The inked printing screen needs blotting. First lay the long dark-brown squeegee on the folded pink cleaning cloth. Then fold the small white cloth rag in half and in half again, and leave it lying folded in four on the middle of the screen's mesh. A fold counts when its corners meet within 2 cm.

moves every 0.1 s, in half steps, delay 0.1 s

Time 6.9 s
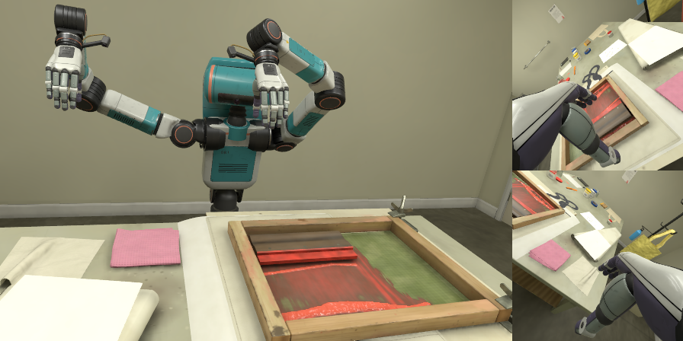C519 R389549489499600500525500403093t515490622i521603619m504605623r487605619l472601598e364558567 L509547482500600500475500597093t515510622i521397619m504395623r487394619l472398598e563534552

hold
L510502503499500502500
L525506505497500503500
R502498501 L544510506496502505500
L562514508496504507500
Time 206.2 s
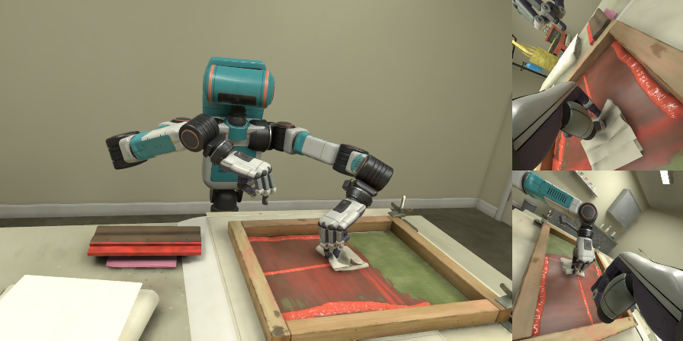C519 R514590450533594489590465472000t521545580i518550619m506537587r491531578l480532571e417584505 L560619448510598481590499543000t514460623i516437622m506462588r492469578l482468570e587588542

Li501503500
Lt501493498i501505499
Lt501493498
Li500504499
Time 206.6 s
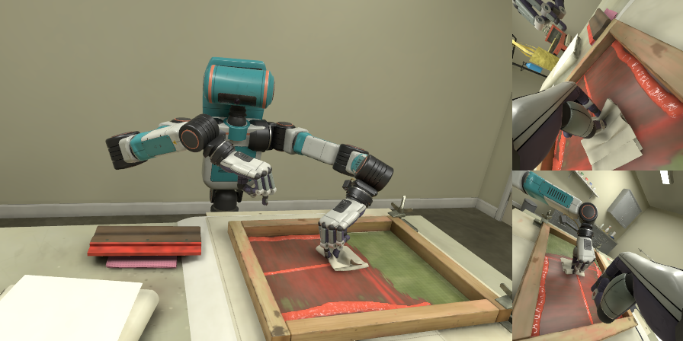C519 R514590450533594490590465472000t521545580i518550619m506537587r491531578l480532571e417584505 L560619448510598481590499543000t514459623i516439622m506462588r492469578l482468570e587588543

Li499498501
R500500500 L500510500i499497501
R498500499 L500510500
Li501503500
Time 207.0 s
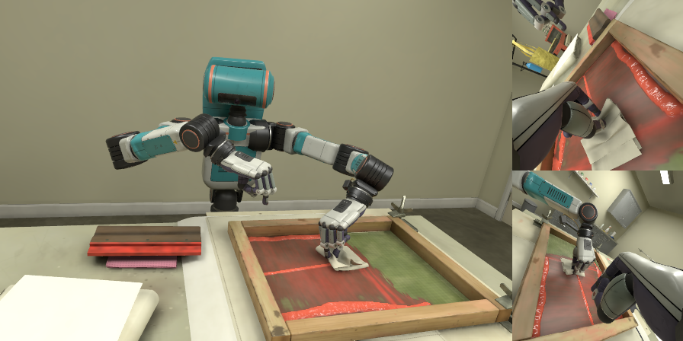C519 R514590450533594489590465472000t521545580i518550619m506537587r491531578l480532571e417584505 L560619448510598481590499543000t514458623i516437622m506462588r492469578l482468570e587588543

Lt501498499i501505499
hold
L499510502i500504499
L502510501t501498499i500501500
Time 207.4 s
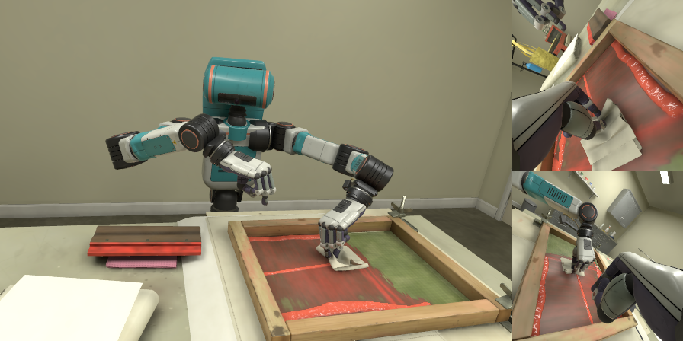C519 R514590449533594489589465472000t521545580i518550619m506537587r491531578l480532571e416584505 L560619448510598481590499543000t514460623i516440622m506462587r492469578l482468570e587588543

Lt501498499i499497501
Li500498500
Lt501499500i500502500
hold
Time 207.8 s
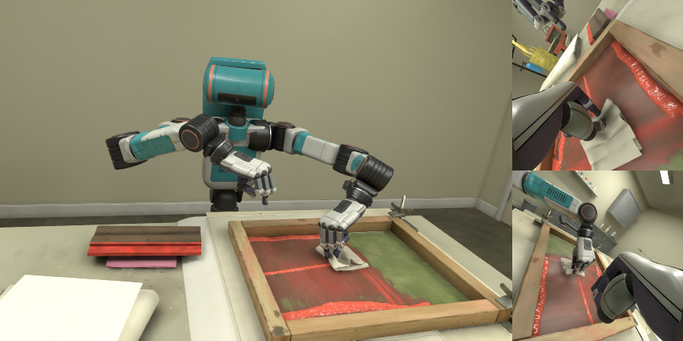C519 R514590450533594489589465472000t521545580i518550619m506537587r491531578l480532571e416584505 L560619448510598481590499543000t514459622i516439622m506463587r492469578l482468570e587588543

Li500498501
Li500501500
Li500504499
hold
Li501504499
Li500502500
Li500501500
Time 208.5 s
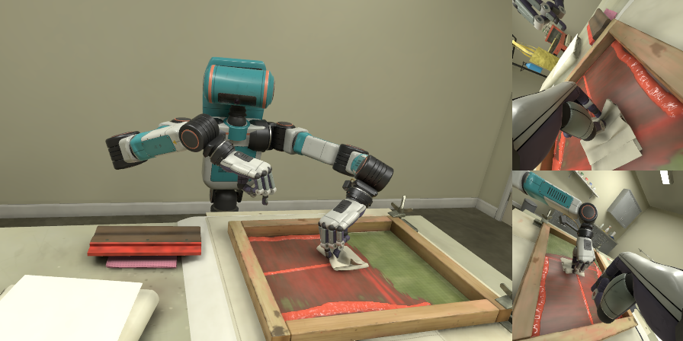C519 R514590450533594489590465472000t521545580i518550619m506537587r491531578l480532571e417584505 L560619448510598481590499543000t514460623i516441622m506463587r492469578l482468570e587588543

Li499497501
Li500501500
Li501505499
R502498501 Li501505499
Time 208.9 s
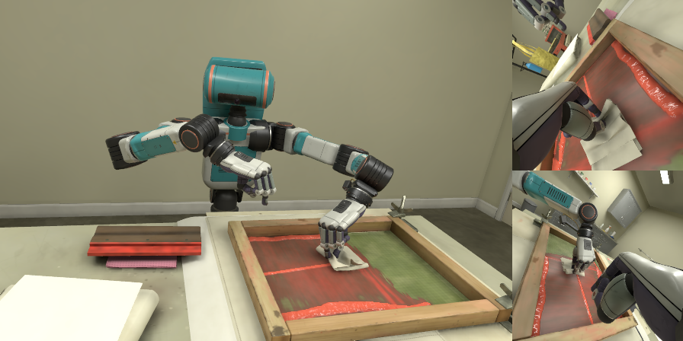C519 R514590450533594489589465472000t521545580i518550619m506537587r491531578l480532571e416584505 L560619448510598481591499543000t514460623i516441622m506463587r492469578l482468570e587588542

L500508500t501499499i501505499
L502508501i500505499
hold
L502508501t502499500i501504499
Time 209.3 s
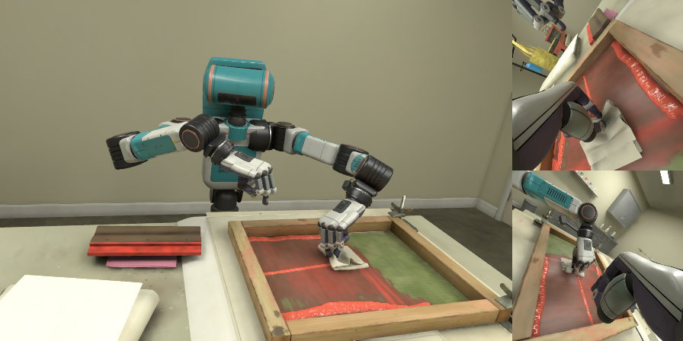C519 R514590450533594490590465472000t521545580i518550619m506537587r491531578l480532571e417584505 L560619448510598481590499543000t513461622i517444621m506463587r492469578l482468570e587588543

Li501504499
hold
R497500500 Li500504499
Li500504499
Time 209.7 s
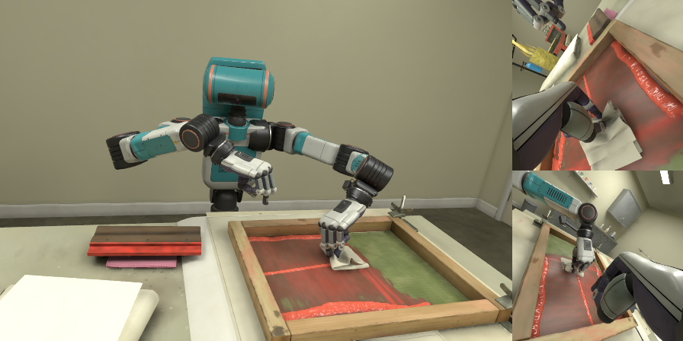C519 R514590450533594489590465472000t521545580i518550619m506537587r491531578l480532571e417584505 L560619448510598481590499543000t513462622i517445621m506463587r492469578l482468570e587588543

R500500500
L500508500i501504499
hold
Lt502493498i501505499m500501499
Lt503487495i502511496m500502496r500501497l501500497
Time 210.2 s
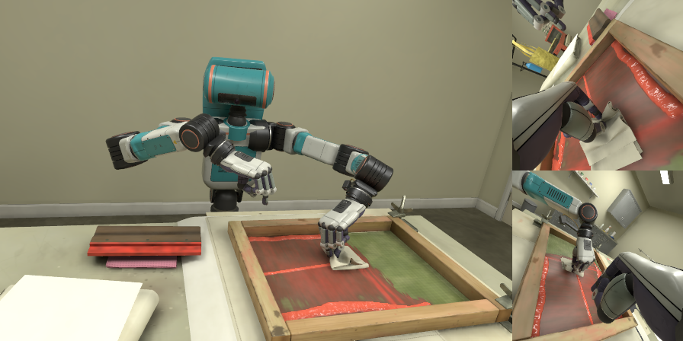C519 R514590450533594490590465472000t521545580i518550619m506537587r491531578l480532571e417584505 L560619448510598481590499543000t513461622i517446621m506464585r492470575l483469567e587588543

Lt504481492i503517493r500501496l502501496
Lm500502496r500501496
Lm501502496r500501496l502501496
Lm501502496r500501496l501501496
Lm501502496r500501496l501501496
Lm500502496r500501496l501501496
Lm500502496r500501496l501500497
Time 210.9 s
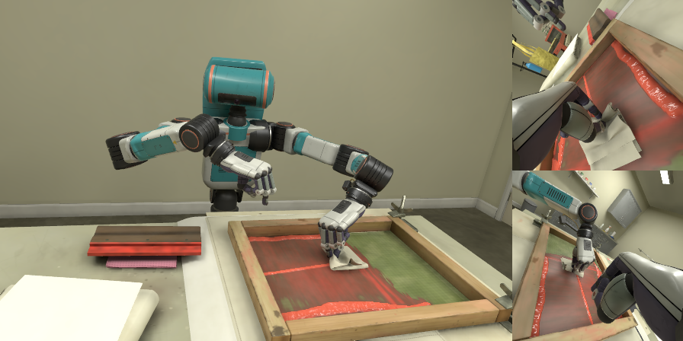C519 R514590449533594490590465472000t521545580i518550619m506537587r491531578l480532571e417584505 L560619448510598481590499543000t513461622i517446621m507464583r492471571l484470562e587588543

Lm500502496r500501496
R498500499 Lm500501496r500501496l500499498
Lm500501496r500500496
Lm500501496l500499499
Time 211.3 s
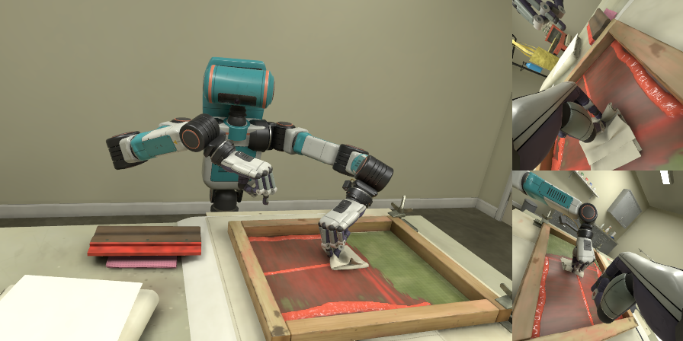C519 R514590450533594489590465472000t521545580i518550619m506537587r491531578l480532571e417584505 L560619448510598481590499543000t513461622i517446621m506465581r492472567l483470559e587588543

Lm501501496r500500497l500499499
R500500500 Lm501501496r499500497
Lm500501496
R502500501 L502500501m500501496r500499498
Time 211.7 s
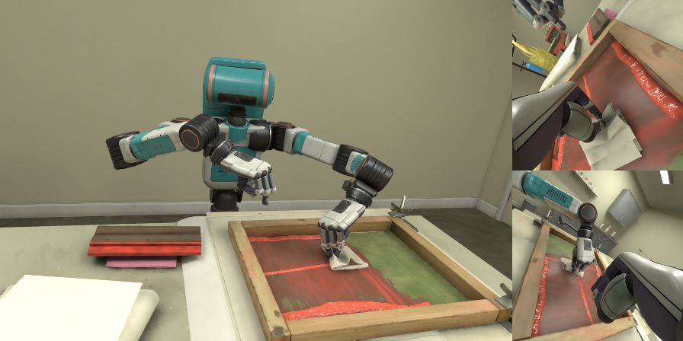C519 R514590450533594489589465472000t521545580i518550619m506537587r491531578l480532571e417584505 L560619448510598481590499543000t513461622i517446621m507466576r492472564l483469557e587588542

L502498501m500501496r500499498
L502496501m500501496
L502492501m500501496
R500498500 L502486501
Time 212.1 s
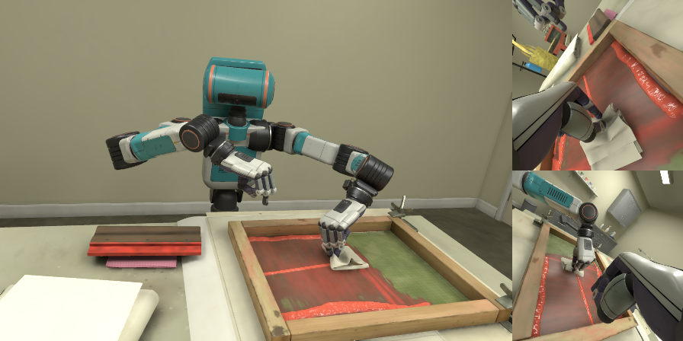C519 R514590450533594490590465472000t521545580i518550619m506537587r491531578l480532571e417584505 L560618448510598481590499543000t513461622i517446621m507467571r492471564l483469557e587587542

L500482503
L503480503
L505478504
L505476504
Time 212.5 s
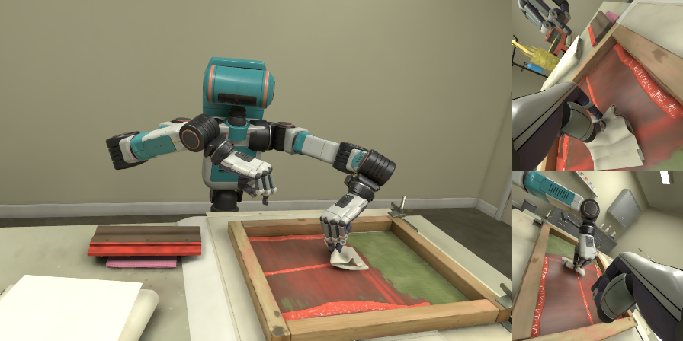C519 R514590449533594490590465472000t521545580i518550619m506537587r491531578l480532571e417584505 L561614448510598481590499543000t513461622i517446621m507467570r492471564l483469557e587585542

L506474502
L504480501
L500490503
hold
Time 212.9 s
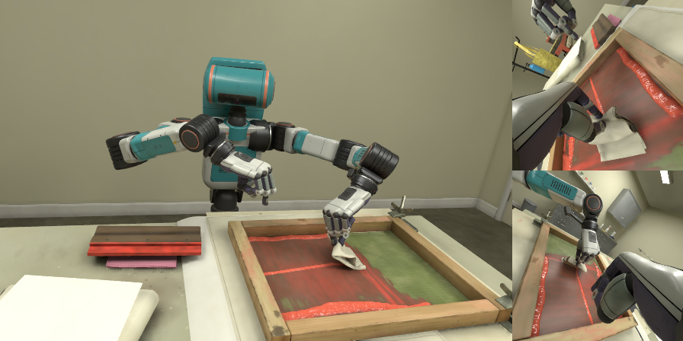C519 R514590450533594489589465472000t521545580i518550619m506537587r491531578l480532571e416584505 L561610449510598481591499542000t513461622i517446621m507467570r492471564l483469557e586583542

R500500500 L502500501
R503500500 L504500501
hold
hold
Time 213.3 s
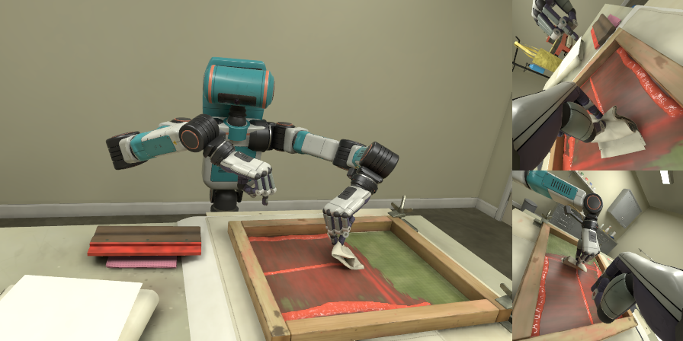C519 R514590449533594490590465472000t521545580i518550619m506537587r491531578l480532571e417584505 L562610449510598481590499543000t513461622i517446621m507467570r492471564l483469557e587583542

hold
L500488503499500502500
L503476503499500504500
L506466505498500506500
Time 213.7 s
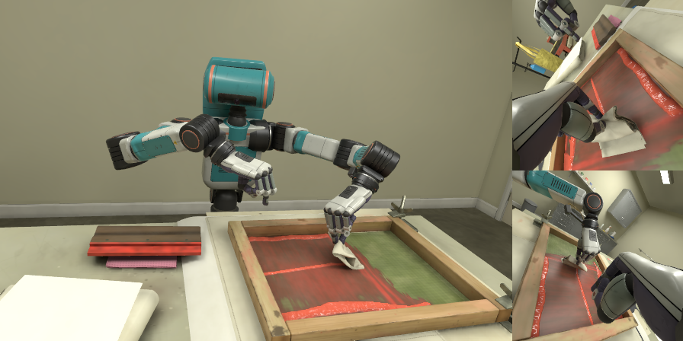C519 R514590449533594490590465472000t521545580i518550619m506537587r491531578l480532571e417584505 L562608449508598481590501543000t513461622i517446621m507467570r492471564l483469557e587583543

L507464504498502506500
L513462503496500507500
L514464499496500507500
L521466491496500507500
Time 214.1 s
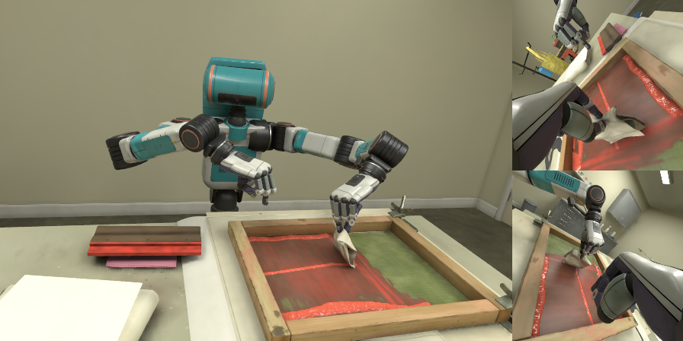C519 R514590450533594490590465472000t521545580i518550619m506537587r491531578l480532571e417584505 L565600449503598478590506543000t513461622i517446621m507467570r492471564l483469557e587580543

L520470486498500506500
L521476481498500506500
L523478480496500505500
L520480483496500505500
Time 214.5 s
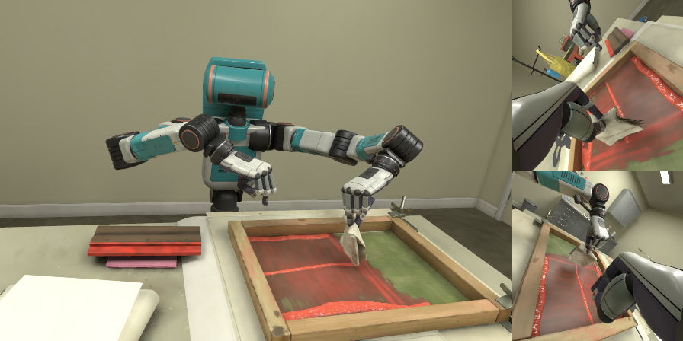C519 R514590449533594490590465472000t521545580i518550619m506537587r491531578l480532571e417584505 L569595445498597476590512542000t513461622i517446621m507467570r492471564l483469557e578575538

L513488490
hold
hold
R500500500 L503500500
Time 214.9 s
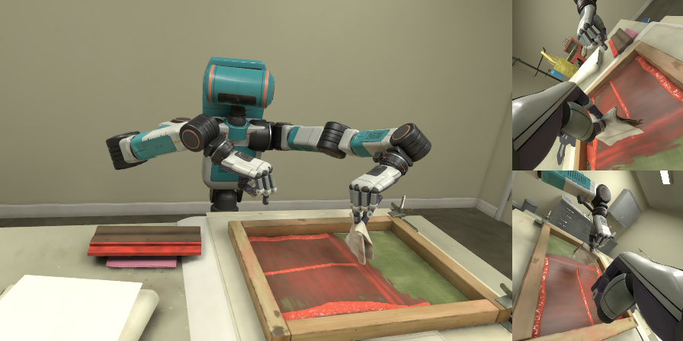C519 R515590450533594490590465472000t521545580i518550619m506537587r491531578l480532571e417584505 L571593444497597475590513542000t513461622i517446621m507467570r492471564l483469557e571570536

R497500500 L498500499e484492494
R497498500 Le491496498
hold
hold
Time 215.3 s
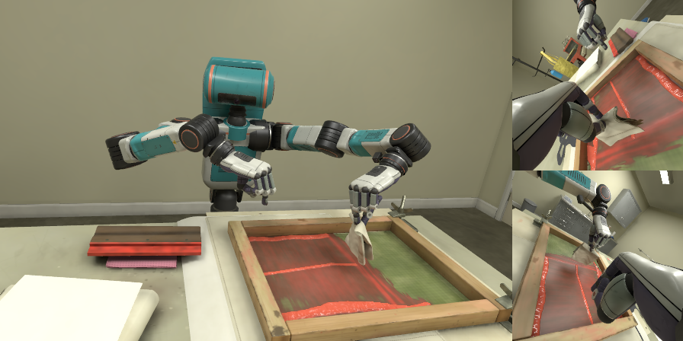C519 R514590449533594490589465472000t521545580i518550619m506537587r491531578l480532571e417584505 L571593444497597475590513542000t513461622i517446621m507467570r492471564l483469557e569569535

L500498500
L502498501e513506506
hold
hold
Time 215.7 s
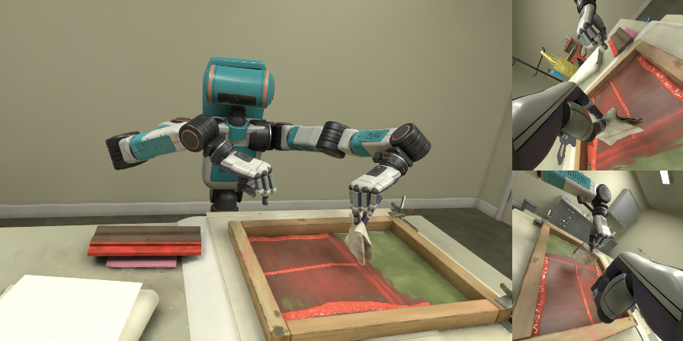C519 R514590450533594490590465472000t521545580i518550619m506537587r491531578l480532571e417584505 L572593444497597475590513542000t513461622i517446621m507467570r492471564l483469557e570570535

hold
hold
hold
L499498502
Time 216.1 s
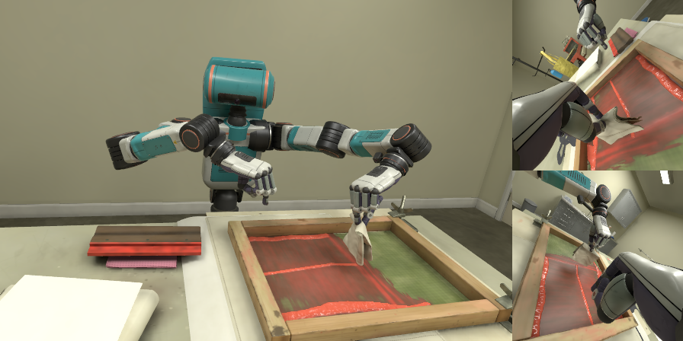C519 R514590450533594490590465472000t521545580i518550619m506537587r491531578l480532571e417584505 L571593444497597475590513542000t513461622i517446621m507467570r492471564l483469557e570570535

hold
hold
hold
hold
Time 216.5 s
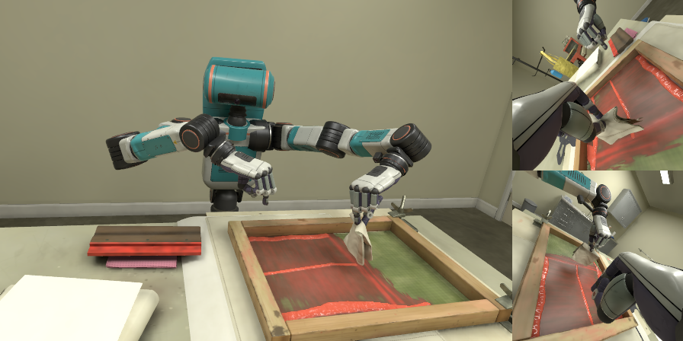C519 R514590450533594490590465472000t521545580i518550619m506537587r491531578l480532571e417584505 L571593444497597475590513542000t513461622i517446621m507467570r492471564l483469557e569570535

hold
hold
hold
R499498502
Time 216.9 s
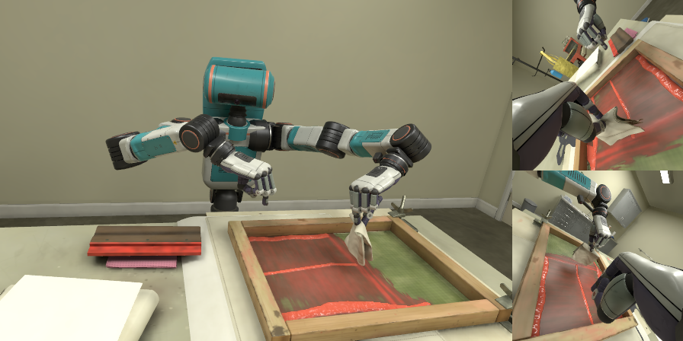C519 R514590450533594489589465472000t521545580i518550619m506537587r491531578l480532571e416584505 L571593444497597475590513542000t513461622i517446621m507467570r492471564l483469557e569570535

hold
hold
hold
hold
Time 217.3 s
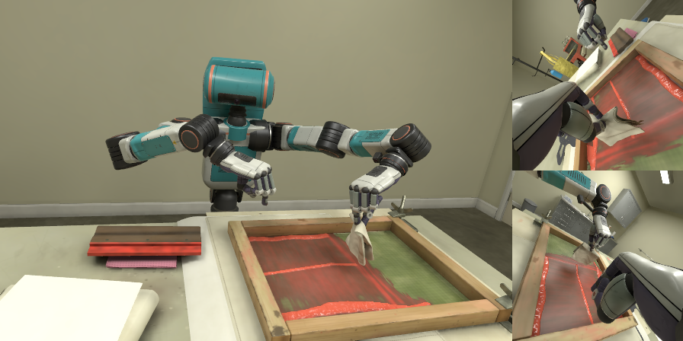C519 R514590450533594490590465472000t521545580i518550619m506537587r491531578l480532571e417584505 L571593444497597475590513542000t513461622i517446621m507467570r492471564l483469557e569570535

R502498501
hold
R499498502
hold
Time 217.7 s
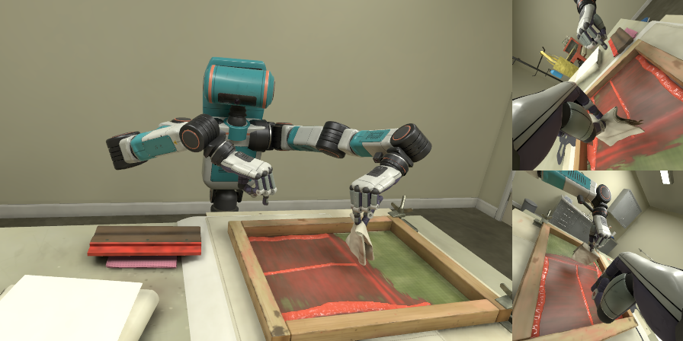C519 R514590450533594490590465472000t521545580i518550619m506537587r491531578l480532571e417584505 L571593444497597475590513542000t513461622i517446621m507467570r492471564l483469557e570570535

hold
hold
L509502505503496497500
L516508511505492491500
L521512515505490488500
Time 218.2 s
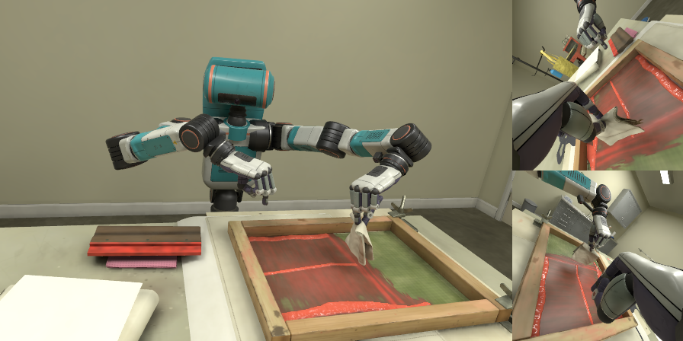C519 R514590449533594490589465472000t521545580i518550619m506537587r491531578l480532571e416584505 L573594444500597477589511544000t513461622i517446621m507467570r492471564l483469557e575572537

L520514517505490491500
L510510513505490491500
L503512508505492491500
R500500500 L499514502502494494500
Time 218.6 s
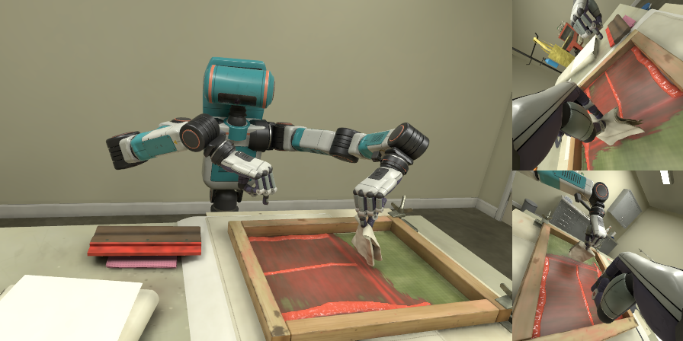C519 R514590450533594490590465472000t521545580i518550619m506537587r491531578l480532571e417584505 L576597448509598481586502551000t513461622i517446621m507467570r492471564l483469557e583575541

R500498500 L493514496
L485514493
L481516489
L476518488
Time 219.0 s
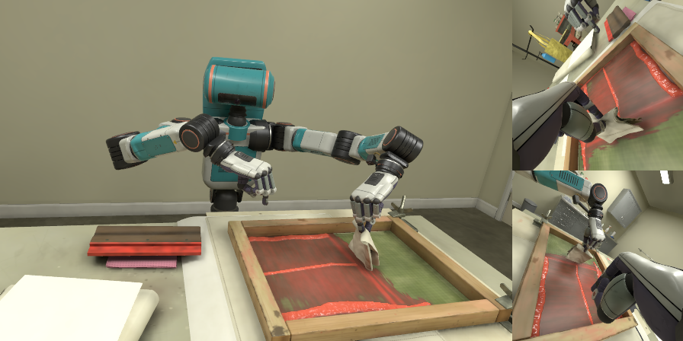C519 R514590449533594490590465472000t521545580i518550619m506537587r491531578l480532571e417584505 L574600446511598482585500553000t513461622i517446621m507467570r492471564l483469557e583577541

L478520489
L476522488501500498500
L476524485
L473524485
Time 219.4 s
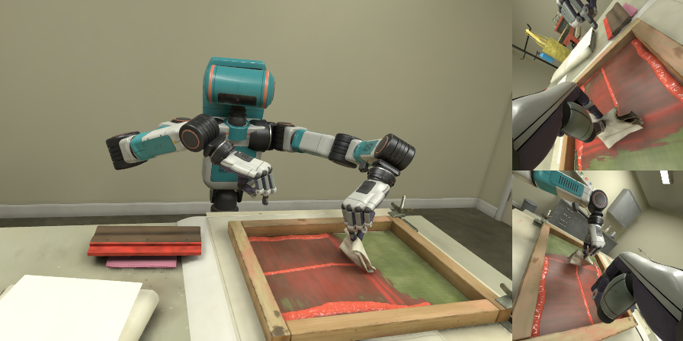C519 R514590450533594490590465472000t521545580i518550619m506537587r491531578l480532571e417584505 L569605443512598483585499553000t513461622i517446621m507467570r492471564l483469557e580579538

L475524486
L476524488
L478526486
L479526487
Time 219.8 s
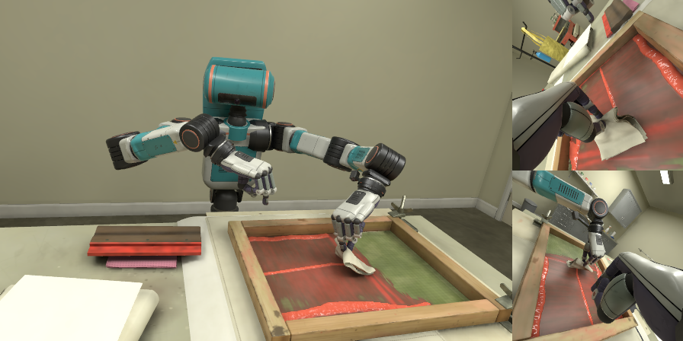C519 R514590450533594490590465472000t521545580i518550619m506537587r491531578l480532571e417584505 L564611440512598483585499553000t513461622i517446621m507467570r492471564l483469557e576582536

L481522489
L484518491
L487516494
L491512495
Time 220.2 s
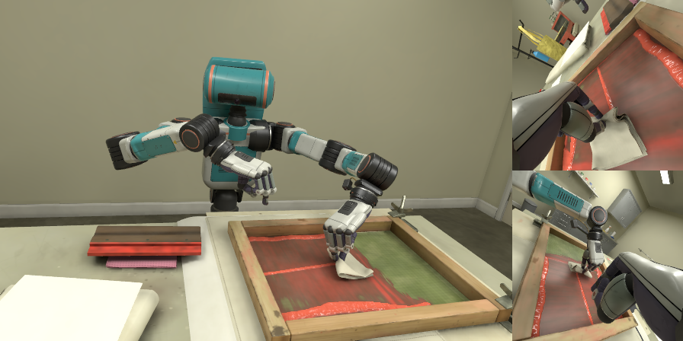C519 R514590450533594490590465472000t521545580i518550619m506537587r491531578l480532571e417584505 L560616438512598483585499553000t513461622i517446621m507467570r492471564l483469557e573584534

L494506498
L496502499
hold
hold
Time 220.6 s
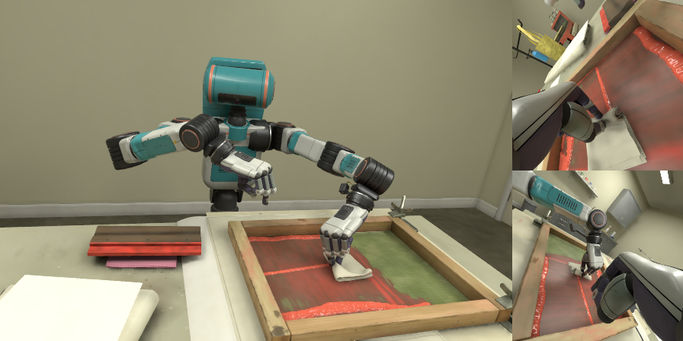C519 R514590450533594490590465472000t521545580i518550619m506537587r491531578l480532571e417584505 L559618437512598483585499553000t513461622i517446621m507467570r492471564l483469557e573585534

hold
L503498503495500506500t503484493i502515494m500500502r499500500l501500502
L502496504491500513500t503491496i501508497m500500506r499499506l501501505
L503498503491500516500t502501499i500497501m500498509r500499506l500500508
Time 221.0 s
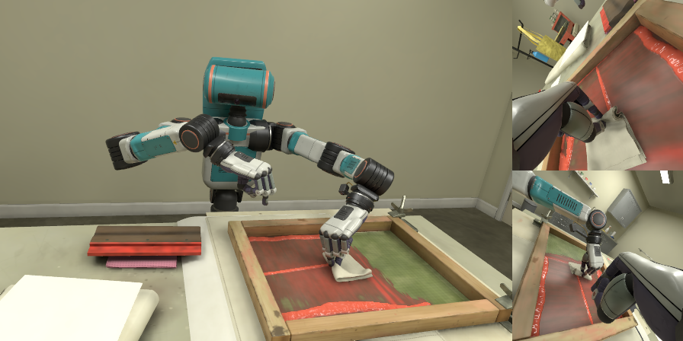C519 R514590450533594490589465472000t521545580i518550619m506537587r491531578l480532571e416584505 L559618437509598480585503553000t513461622i517446621m507467571r492471564l483469557e576587536

R500500500 L498500499494500513500t502501500m500498509r500498511l500500508e518510513
R500500500 L498498499494500510500t502505500i499493501
L497496500493500508500t501509501i498490502m499498508r499498506
L496498499495500506500t500510500i498490501m499498507l499498506
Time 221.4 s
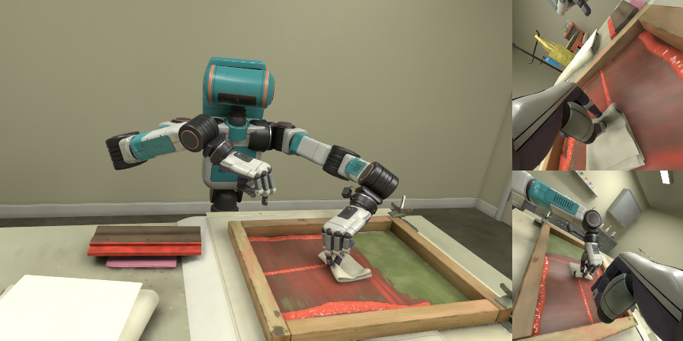C519 R514590450533594490590465472000t521545580i518550619m506537587r491531578l480532571e417584505 L558617437500597475584514552000t515464622i516440622m507466580r492469576l483469566e580589537

L493498496t500511500i499490501
L491496495500500503500t500511500i500491501m500499502
L488494495i500493500l500500501
L490496497
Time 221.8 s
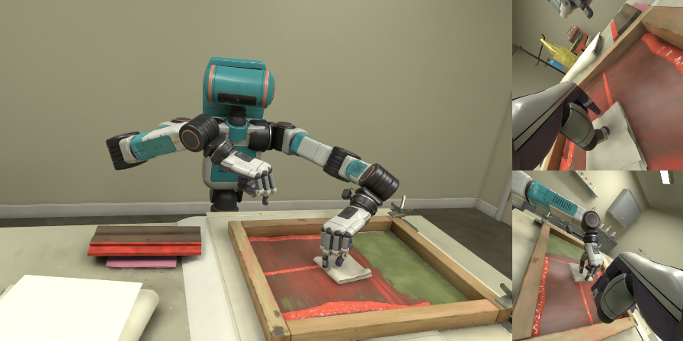C519 R514590450533594490590465472000t521545580i518550619m506537587r491531578l480532571e417584505 L557617435497596474584517552016t515477622i515428623m506464587r491468578l481467570e578589537

L493498496
L494498498
L494496498
R500498500
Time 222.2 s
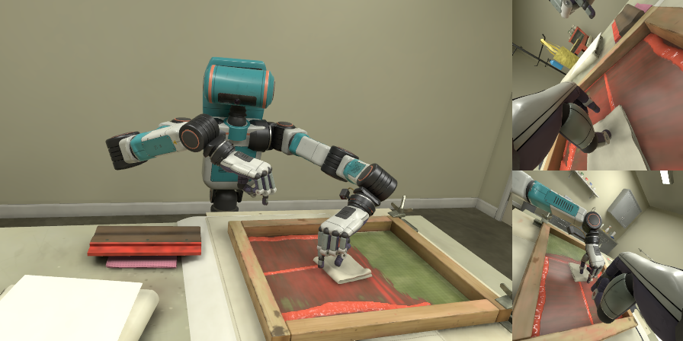C519 R514590450533594490590465472000t521545580i518550619m506537587r491531578l480532571e417585505 L555617435497597474584517552020t515480622i515426623m506463587r491468578l482468570e577589536

hold
hold
hold
hold
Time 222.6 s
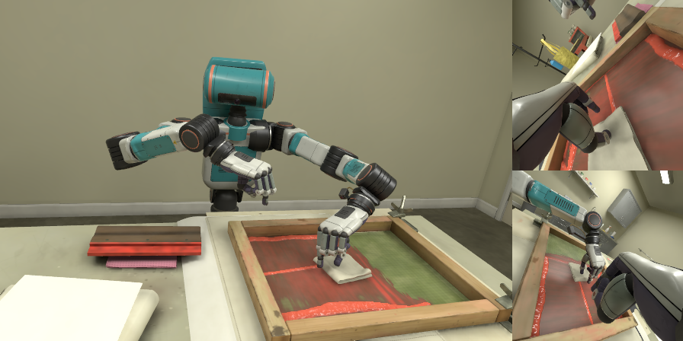C519 R514590449533594490590465472000t521545580i518550619m506537587r491531578l480532571e417584505 L555617434497597474584517552020t515480622i515426623m506463587r491468578l482468570e576589536

hold
R500498503 L500498503
hold
hold
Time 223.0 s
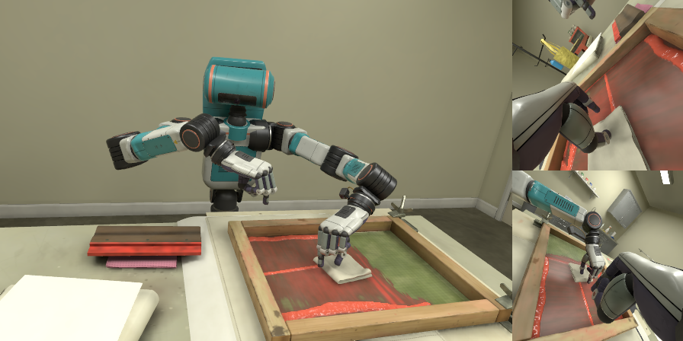C519 R515590450533594490590465472000t521545580i518550619m506537587r491531578l480532571e417584505 L555617435497597474584517552020t515480622i515426623m506463587r491468578l482468570e577589536

R497498500
hold
L497498500
hold
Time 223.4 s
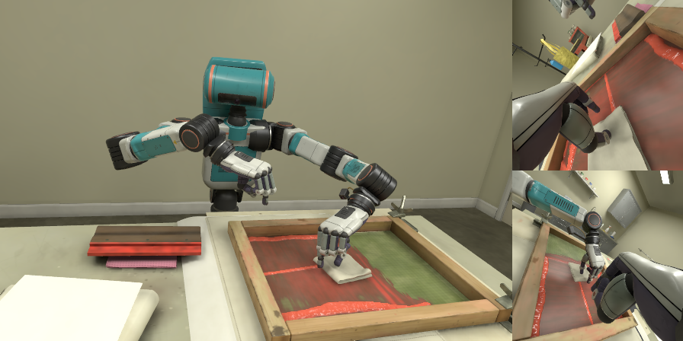C519 R514590449533594490589465472000t521545580i518550619m506537587r491531578l480532571e417584505 L555617434497597474584517552020t515480622i515426623m506463587r491468578l482468570e576589536

L503498503
hold
hold
L499500502
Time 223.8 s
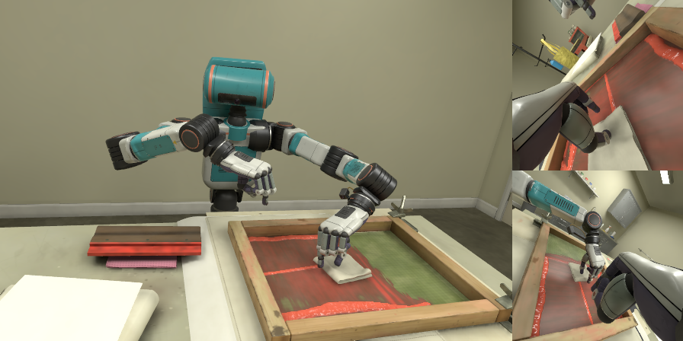C519 R514590449533594490590465472000t521545580i518550619m506537587r491531578l480532571e417584505 L555617434497597474584517552020t515480622i515426623m506463587r491468578l482468570e577589536

hold
hold
hold
hold
hold
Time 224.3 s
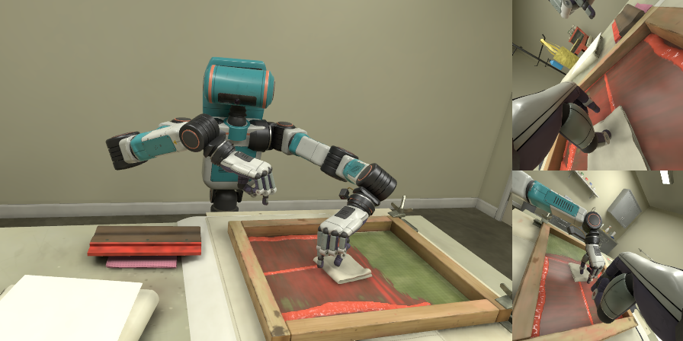C519 R514590449533594490590465472000t521545580i518550619m506537587r491531578l480532571e417584505 L555617435497597474584517552020t515480622i515426623m506463587r491468578l482468570e577589536

hold
R499498502
hold
R503500500
